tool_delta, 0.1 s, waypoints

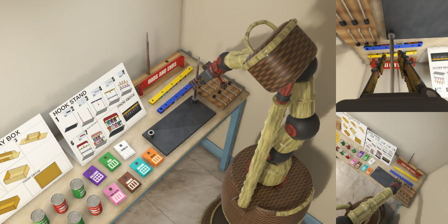R 158 1316 1261, -38 85 37, -70 0 -71, 38. Base. Camera 1481, 1 78 63, 100 -1 0

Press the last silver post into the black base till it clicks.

R487500457500501500500 B500500500
